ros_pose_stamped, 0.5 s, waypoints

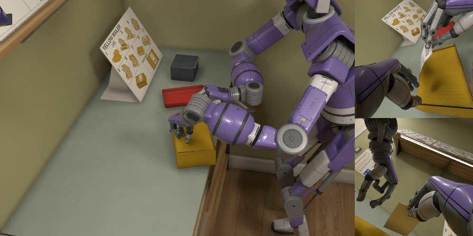R 493 131 990, 81 13 -58, 57 9 82, 0, tips 15 42 124, 24 52 126, 6 53 124, -10 43 56. L 533 243 949, -1 0 -100, -61 79 0, 19, tips 15 -30 125, 24 -64 125, 6 -64 125, -10 -40 66. Base. Camera 481 1386 1921, 5 -79 -61, -100 -3 -4
right_pose: {position: {x: 0.4934, y: 0.1314, z: 0.9904}, orientation: {x: 0.577, y: 0.675, z: 0.351, w: 0.297}}
right_gripper: {position: 0.0000}
right_thumb: {thumb_x: 0.0147, thumb_y: 0.0416, thumb_z: 0.1242}
right_index: {index_x: 0.0240, index_y: 0.0516, index_z: 0.1259}
right_middle: {middle_x: 0.0061, middle_y: 0.0532, middle_z: 0.1244}
right_ring: {ring_x: -0.0099, ring_y: 0.0430, ring_z: 0.0559}
left_pose: {position: {x: 0.5334, y: 0.2435, z: 0.9486}, orientation: {x: 0.324, y: -0.946, z: 0.001, w: 0.004}}
left_gripper: {position: 0.0194}
left_thumb: {thumb_x: 0.0153, thumb_y: -0.0296, thumb_z: 0.1247}
left_index: {index_x: 0.0239, index_y: -0.0639, index_z: 0.1254}
left_middle: {middle_x: 0.0062, middle_y: -0.0641, middle_z: 0.1252}
left_ring: {ring_x: -0.0098, ring_y: -0.0403, ring_z: 0.0661}
base: {forward: 0.0000, left: 0.0000, turn_left: 0.000}

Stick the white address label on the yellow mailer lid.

right_pose: {position: {x: 0.4934, y: 0.1334, z: 0.9784}, orientation: {x: 0.563, y: 0.687, z: 0.358, w: 0.290}}
right_thumb: {thumb_x: 0.0153, thumb_y: 0.0538, thumb_z: 0.1199}
right_index: {index_x: 0.0216, index_y: 0.0453, index_z: 0.1226}
right_middle: {middle_x: 0.0057, middle_y: 0.0470, middle_z: 0.1212}
right_ring: {ring_x: -0.0099, ring_y: 0.0430, ring_z: 0.0558}
left_pose: {position: {x: 0.5339, y: 0.2438, z: 0.9495}, orientation: {x: 0.326, y: -0.946, z: 0.001, w: 0.000}}
left_gripper: {position: 0.0197}
left_thumb: {thumb_x: 0.0154, thumb_y: -0.0293, thumb_z: 0.1248}
left_index: {index_x: 0.0239, index_y: -0.0640, index_z: 0.1254}
left_middle: {middle_x: 0.0062, middle_y: -0.0642, middle_z: 0.1252}
left_ring: {ring_x: -0.0097, ring_y: -0.0403, ring_z: 0.0662}
base: {forward: 0.0000, left: -0.0002, turn_left: 0.000}
